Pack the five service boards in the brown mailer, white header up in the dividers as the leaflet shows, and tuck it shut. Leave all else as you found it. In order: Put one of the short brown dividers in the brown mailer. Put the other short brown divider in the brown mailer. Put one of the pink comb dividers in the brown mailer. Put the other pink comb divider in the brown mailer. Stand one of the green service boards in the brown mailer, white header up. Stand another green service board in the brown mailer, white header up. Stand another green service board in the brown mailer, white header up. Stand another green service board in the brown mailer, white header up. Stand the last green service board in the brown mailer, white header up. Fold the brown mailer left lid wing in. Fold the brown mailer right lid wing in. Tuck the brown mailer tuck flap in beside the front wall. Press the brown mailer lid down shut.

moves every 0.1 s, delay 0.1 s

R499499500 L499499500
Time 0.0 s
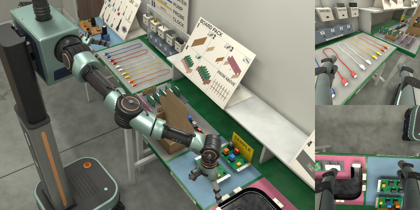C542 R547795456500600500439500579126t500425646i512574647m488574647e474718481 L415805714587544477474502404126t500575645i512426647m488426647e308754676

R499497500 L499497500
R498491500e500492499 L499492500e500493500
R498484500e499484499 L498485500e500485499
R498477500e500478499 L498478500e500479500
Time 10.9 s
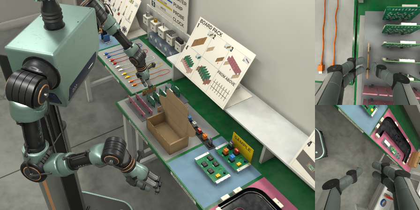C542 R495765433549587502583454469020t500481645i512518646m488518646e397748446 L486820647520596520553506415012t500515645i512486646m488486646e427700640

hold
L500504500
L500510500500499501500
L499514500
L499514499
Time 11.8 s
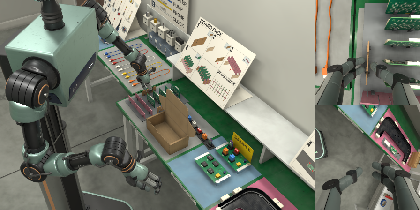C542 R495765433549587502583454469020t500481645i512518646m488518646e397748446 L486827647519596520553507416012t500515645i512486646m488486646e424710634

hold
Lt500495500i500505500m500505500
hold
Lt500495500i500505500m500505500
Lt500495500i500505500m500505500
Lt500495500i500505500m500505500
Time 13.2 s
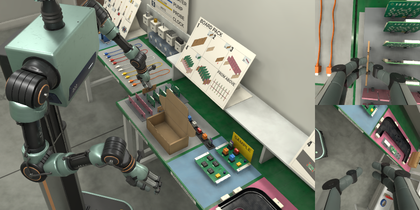C542 R495765433549587502583454469020t500481645i512518646m488518646e397748446 L486823647520596520552507415000t500508645i512493646m488493646e425703638

L488477465499515501500
L496480452499516500500
L501482448498514499500
L503483446497513499500
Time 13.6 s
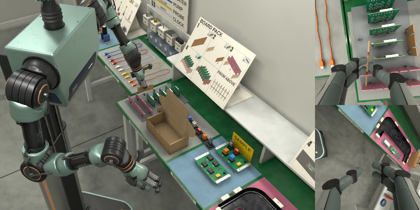C542 R495765433549587502583454469020t500481645i512518646m488518646e396748446 L481813635523596515534507406000t500508645i512493646m488493646e432688644

L505484446497512498500
L506485447497509497500
L506485447496507497500
L507486446495505496500
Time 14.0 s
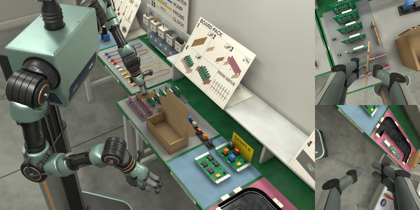C542 R496765433549587502583454469020t500481645i512518646m488518646e397748446 L483807612528596507518502402000t500508645i512493646m488493646e429691643

L509487447494503496500
L512489447493500496500
L514491448493498496500
L518495448492495496500
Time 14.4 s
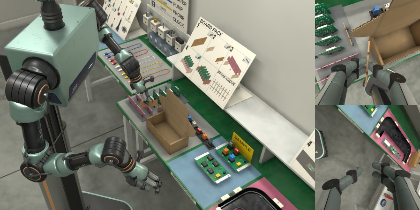C542 R495765433549587502583454469020t500481645i512518646m488518646e397748446 L486802592532595499513495401000t500508645i512493646m488493646e414707633

L522498449491493496500
L527503453490491497500
L532509457489489497500
L537515463489488498500
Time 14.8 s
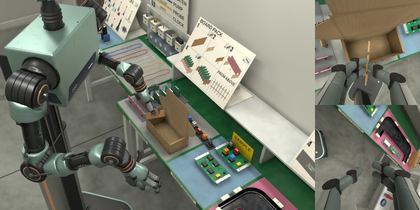C542 R495765433549587502583454469020t500481645i512518646m488518646e397748446 L497801568539592490522480405000t500508645i512493646m488493646e405730608

L540519468488487499500
L538523473488486500500
L532527478489485500500
L521528486492488500500
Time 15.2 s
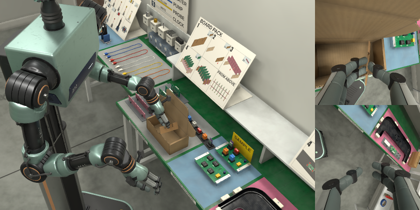C542 R495765433549587502583454469020t500481645i512518646m488518646e397748446 L511807554542589483537466413000t500508645i512493646m488493646e414743587

L509528493495493500500
L500521499
L498510501
hold
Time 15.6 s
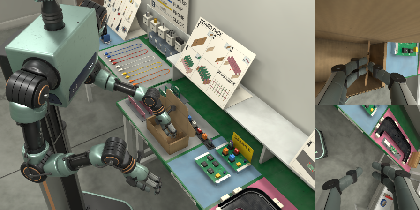C542 R496765433549587502583454469020t500481645i512518646m488518646e396748446 L519820549544588481549458423000t500508645i512493646m488493646e420745580

hold
hold
Lt500490496m500510496
hold
L499500502
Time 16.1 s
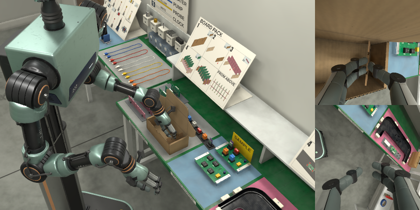C542 R495765433549587502583454469020t500481645i512518646m488518646e396748446 L519821549544587481549458423000t500508645i512493646m488493646e420746580

hold
hold
hold
L499501499501500500500t500492496i500507497m500507496
L500502499501499501500t500494497i500506497m500506497
